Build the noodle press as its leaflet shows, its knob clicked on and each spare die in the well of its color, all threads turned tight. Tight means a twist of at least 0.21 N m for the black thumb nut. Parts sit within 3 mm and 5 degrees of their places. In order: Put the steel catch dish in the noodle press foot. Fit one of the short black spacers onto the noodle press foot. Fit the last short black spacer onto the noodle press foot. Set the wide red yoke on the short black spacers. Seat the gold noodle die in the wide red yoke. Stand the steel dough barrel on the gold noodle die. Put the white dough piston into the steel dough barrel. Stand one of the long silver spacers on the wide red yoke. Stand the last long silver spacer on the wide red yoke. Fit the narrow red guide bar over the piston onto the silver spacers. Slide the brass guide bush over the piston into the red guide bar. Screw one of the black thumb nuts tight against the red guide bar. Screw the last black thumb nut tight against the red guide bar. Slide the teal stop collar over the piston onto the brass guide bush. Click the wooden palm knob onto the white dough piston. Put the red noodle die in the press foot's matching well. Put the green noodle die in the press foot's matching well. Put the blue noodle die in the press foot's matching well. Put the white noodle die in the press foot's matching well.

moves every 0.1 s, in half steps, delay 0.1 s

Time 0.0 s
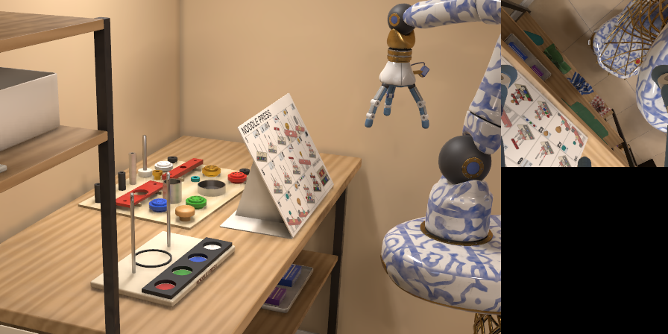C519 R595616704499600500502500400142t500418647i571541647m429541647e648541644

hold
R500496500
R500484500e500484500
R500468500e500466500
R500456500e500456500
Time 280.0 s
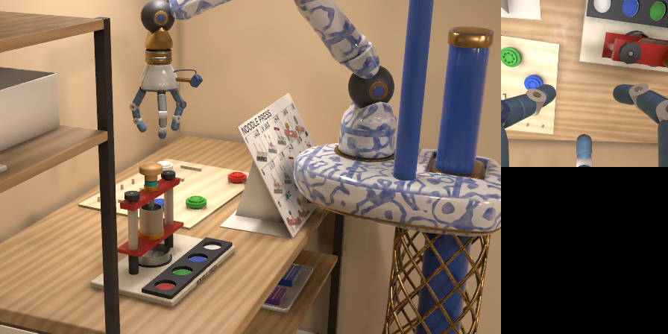C519 R451613662500600498428499431067t500458647i536521647m464521646e525528684

R506536600503490500500
R510540599501490501500
R516542599500490500500
R520546597501490499500
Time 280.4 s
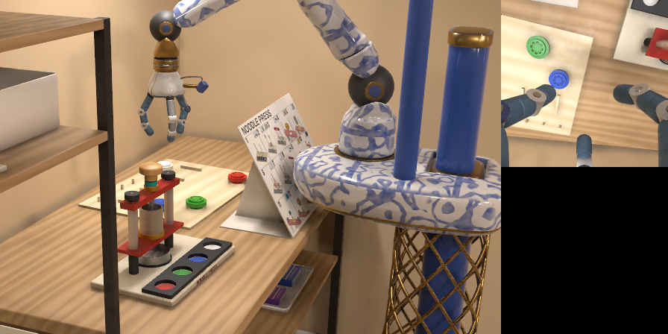C519 R453622685500600498434499425068t500458647i536521647m464521646e526526693

R524548593503490500500
R528548591501490501500
R535548590500490500500
R541548587500490500500
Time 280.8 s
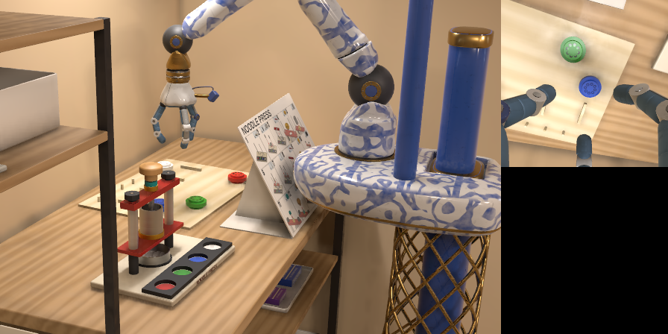C519 R459633706500600499440499420068t500458647i536521647m464521646e526526702

R547548584501492501500
R551546583501492501500
R551546583501490499500
R552544581501490499500
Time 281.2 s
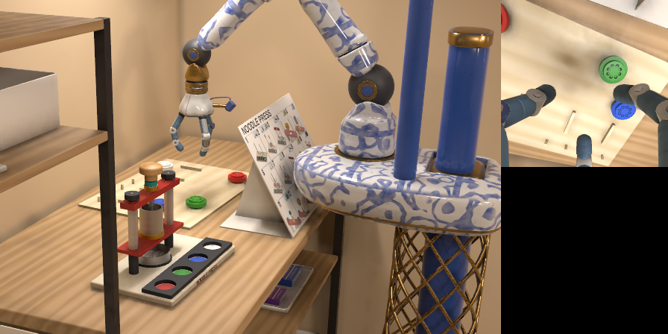C519 R469643724500600499446499416068t500458647i536521647m464521646e528526711

R556544580501490501500
R559544580501490501500
R558544578501490499500
R558546578501490499500
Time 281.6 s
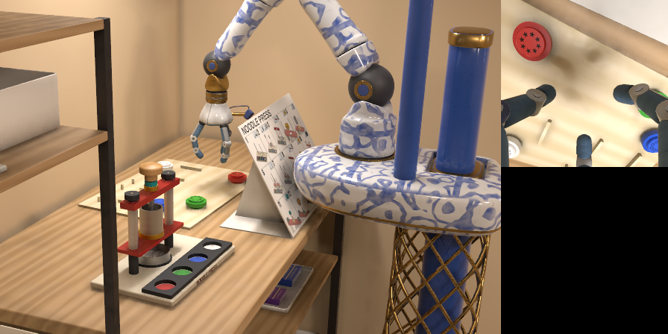C519 R482654742500600500453500412068t500458647i536521647m464521646e530528721

R555544573501492501500
R552542564501492501500
R538536547
R522528529501496499500
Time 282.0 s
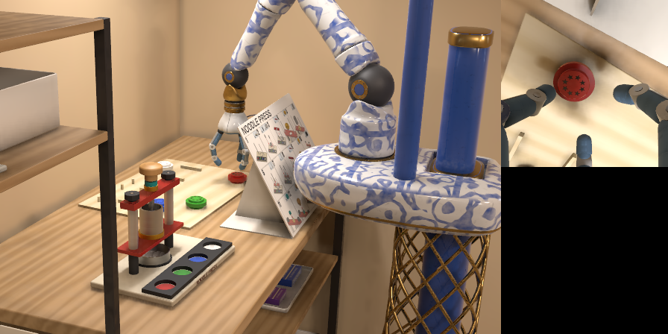C519 R494664758500600500459500409068t500458647i536521647m464521646e532533733

R510514513
hold
hold
hold
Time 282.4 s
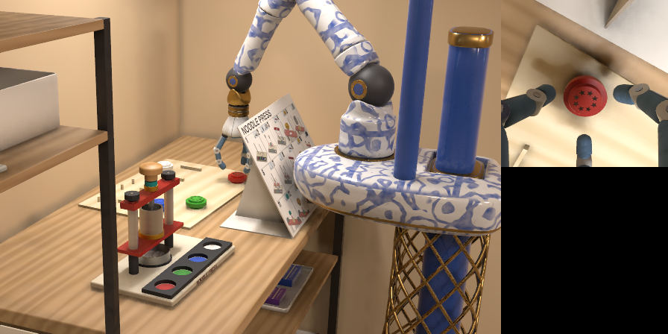C519 R496666760500600501460501408068t500458647i536521647m464521646e532535737

R500516500
R501532499
R500536497
R499532499501500501500t500503500i498498500m502499500
